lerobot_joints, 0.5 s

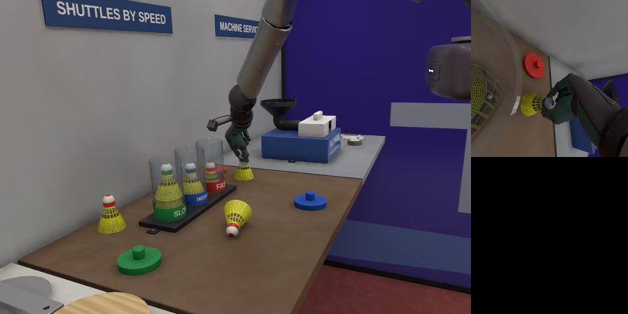R joints 9 81 -18 64 124 -20 -103, 634 -296 867, -22 -26 -94, 76 -65 0, 11, tips 15 29 124, 15 66 125, 6 44 73, -10 40 65, -22 39 59. Torso joints 869. Base. Camera 229 798 1172, 35 -90 -25, -93 -36 -4
{"j1.pos": 8.9, "j2.pos": 80.9, "j3.pos": -17.8, "j4.pos": 64.1, "j5.pos": 123.5, "j6.pos": -19.6, "j7.pos": -102.8, "grip.pos": 11, "thumb_x.pos": 14.9, "thumb_y.pos": 29.1, "thumb_z.pos": 124.4, "index_x.pos": 15.3, "index_y.pos": 65.8, "index_z.pos": 125.2, "middle_x.pos": 6.1, "middle_y.pos": 43.7, "middle_z.pos": 73.3, "ring_x.pos": -10.1, "ring_y.pos": 40.0, "ring_z.pos": 65.4, "little_x.pos": -21.6, "little_y.pos": 38.8, "little_z.pos": 59.2, "t1.pos": 869.3, "forward.pos": 0.0, "left.pos": 0.0, "turn_left.pos": 0.0}

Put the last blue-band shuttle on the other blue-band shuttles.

{"j1.pos": 9.1, "j2.pos": 75.1, "j3.pos": -17.1, "j4.pos": 68.9, "j5.pos": 124.1, "j6.pos": -17.9, "j7.pos": -106.0, "grip.pos": 0, "thumb_x.pos": 15.1, "thumb_y.pos": 34.0, "thumb_z.pos": 123.2, "index_x.pos": 15.4, "index_y.pos": 61.5, "index_z.pos": 124.1, "middle_x.pos": 6.1, "middle_y.pos": 43.8, "middle_z.pos": 69.3, "ring_x.pos": -10.0, "ring_y.pos": 40.9, "ring_z.pos": 60.9, "little_x.pos": -20.8, "little_y.pos": 39.3, "little_z.pos": 55.8, "t1.pos": 869.5, "forward.pos": -0.2, "left.pos": 0.2, "turn_left.pos": 0.0}
